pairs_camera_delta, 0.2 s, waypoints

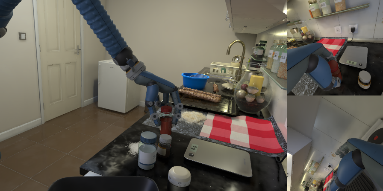R -146 109 245, 49 -28 82, 87 19 -45, 154, tips 26 -17 196, 37 167 199, 7 168 200, -22 168 194. L 90 99 830, 11 99 0, -95 11 -30, 41, tips 26 -41 197, 42 -108 199, 11 -108 199, -18 -66 94. Camera 401, 8 -96 -28

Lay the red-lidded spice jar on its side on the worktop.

R: position x=+0 y=+0 z=-1 rotation rx=-0.1 ry=+0.1 rz=+0.0 | L: position x=-2 y=-12 z=-3 rotation rx=+1.4 ry=+2.3 rz=-1.0 grip=-15 thumb thumb_x=+2 thumb_y=-21 thumb_z=-5 index index_x=-2 index_y=+11 index_z=-3 middle middle_x=+0 middle_y=+10 middle_z=-3 ring ring_x=+0 ring_y=-1 ring_z=-3
